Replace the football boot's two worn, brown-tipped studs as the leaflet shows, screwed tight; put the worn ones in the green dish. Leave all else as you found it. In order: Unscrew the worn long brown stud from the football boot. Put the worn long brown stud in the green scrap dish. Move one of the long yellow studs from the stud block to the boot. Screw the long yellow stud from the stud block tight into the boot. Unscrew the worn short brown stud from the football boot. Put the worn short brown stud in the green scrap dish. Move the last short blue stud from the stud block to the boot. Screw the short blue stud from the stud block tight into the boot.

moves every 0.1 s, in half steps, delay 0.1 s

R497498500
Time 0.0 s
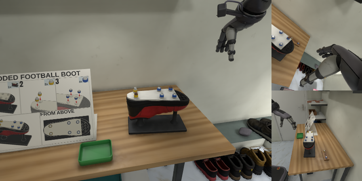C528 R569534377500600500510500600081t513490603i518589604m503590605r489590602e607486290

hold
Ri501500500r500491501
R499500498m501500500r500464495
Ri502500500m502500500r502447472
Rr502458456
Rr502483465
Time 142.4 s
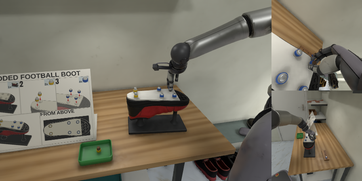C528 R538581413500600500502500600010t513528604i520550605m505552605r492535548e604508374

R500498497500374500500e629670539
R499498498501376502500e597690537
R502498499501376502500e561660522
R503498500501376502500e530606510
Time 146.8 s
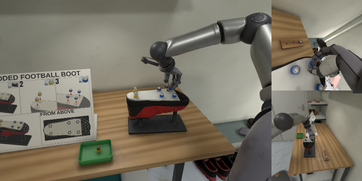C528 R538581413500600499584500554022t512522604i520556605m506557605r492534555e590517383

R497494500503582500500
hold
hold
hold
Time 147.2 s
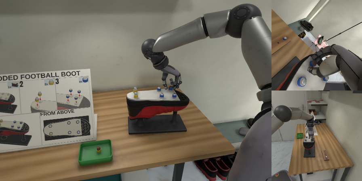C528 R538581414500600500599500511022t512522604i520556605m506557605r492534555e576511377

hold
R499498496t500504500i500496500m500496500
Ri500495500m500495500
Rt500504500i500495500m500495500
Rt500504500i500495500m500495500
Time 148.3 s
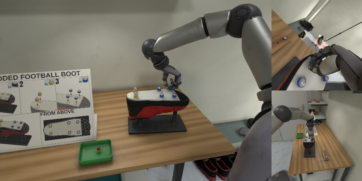C528 R538581414500600500599500511011t513527604i520550605m505551605r492534554e576511377

R499498496500462500500r500500498
R500498497500428500500r500500498
R500498497500400500500e560476488
R500496497500382500500r500500498e582484494
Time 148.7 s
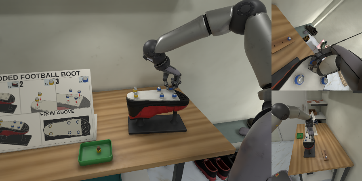C528 R538581414500600500595500532011t513527604i520550605m505551605r492534551e577507374

R499498496500376500500t499510497i499496499r500501498
R499498496500376500500t499511496i499495498m500495498r500501498e610504501
R499498496500376500500t499513496r500501498
R500498497500376500500m500494498
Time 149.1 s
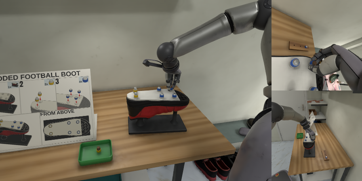C528 R538581413500600500548500588011t513527604i519550605m505551605r492534549e593505373

R502498496501374502500r500501499e634564513
R502498496501374502500e643620531
R500498497501374502500e635672542
R500498497500374500500e599692539
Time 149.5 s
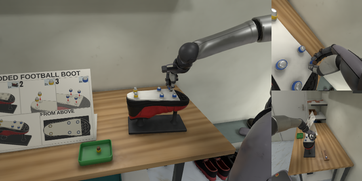C528 R538581413500600500473500596011t513528604i520551605m505552605r492536547e616516376

R502498499500376500500e562664524
R503498500500376500500e525608514
R503498500501374502500
R503498500501374502500
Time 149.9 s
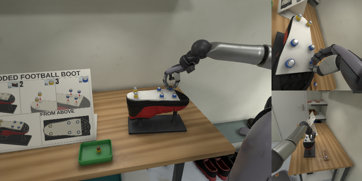C528 R538581413501600499413501550011t513528604i520550605m505552605r492536547e629544381

R501498502501374502500
R501498502501374502500t499511496r500501500
R498498501501374502500
R498498501500372500500
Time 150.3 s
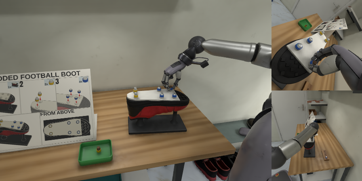C528 R539581413501600500403500475011t513529604i520551605m505552606r492536547e624541384

R498498501500372500500
R497498500500372500500
R497498500500380500500t498510496i499493498m500492496
R499498498499416498500
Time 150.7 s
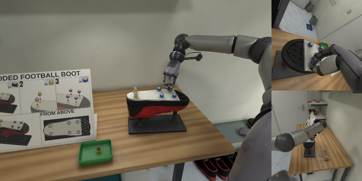C528 R539581413499600500448500414011t513529604i520551605m505552606r492537547e606535390

R498498497500458497500
hold
hold
Ri499495498m500493497
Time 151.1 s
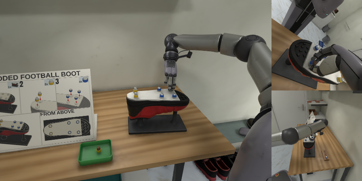C528 R538581413499600499483499402011t512528604i520550605m505551605r492537547e596534391

Rt499509497i499497499m500495498
R499498498502504499500t500503499i500499499m500498499
R499498498502510499500t500499500i500501500m500501500
R499498498500526500500t500498500i500502500m500502500
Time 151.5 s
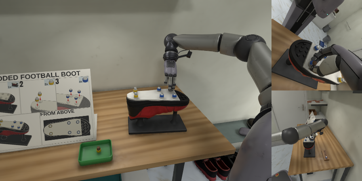C528 R538581413500600500482500402012t512527604i520550605m506552605r492537547e596533391

R500498497500544500500t500497500i500503500m500503500
R500498497500574500500e570512490
R500498497500600500500t500499500
R502498496500618500500t500499500i500502500m500501500r500499503
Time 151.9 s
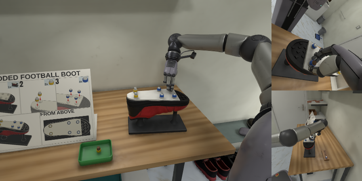C528 R538581413500600500458500409018t512524604i520553605m506555605r492537547e603534390

R502498496500622500500r500499504
R499498496500624500500r500499504
R496498495500624503500r500499502
R496498495500624503500r500499501e564550472
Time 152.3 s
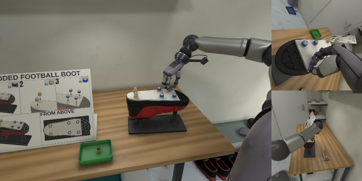C528 R539581413502600500408502461020t512524604i520555605m506556605r492535551e621538385

R496498495500624503500e546552481
R495496496501624502500t500499501i500501501r500499502
R494496499501624502500
R496496501501626502500
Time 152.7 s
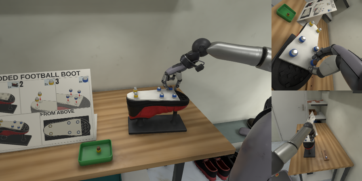C528 R539581413501600500406501535021t512523604i520556605m506556605r492534552e630546381

R496498501501626502500r500500501e461438511
R497498500501626502500r500500502
R497498500501626502500t501499500
R496498501503624500500
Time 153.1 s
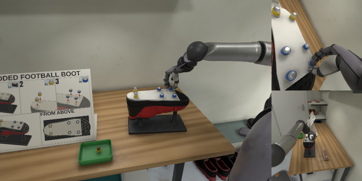C528 R538581413501600499457501590022t512523605i520556606m506556605r492534554e624536383

R496498501502624499500
R497498500502624499500
R497498500500624500500
R499498498502624499500
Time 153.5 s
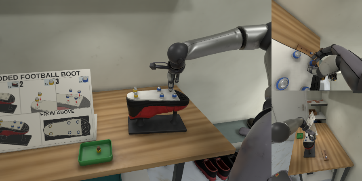C528 R538581413500600499532501595022t513522605i520556606m506556605r492534555e604521384

R499500498502624499500e389458478
R499500498502624499500e386450460
R499496498503616500500e393454453
R499494498503582500500
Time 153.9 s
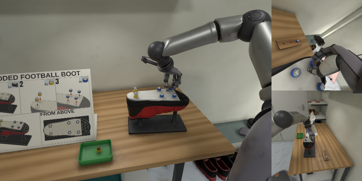C528 R538581413501600499589500545022t513522605i520556606m506556605r492534555e584513381

R499494498
hold
hold
hold
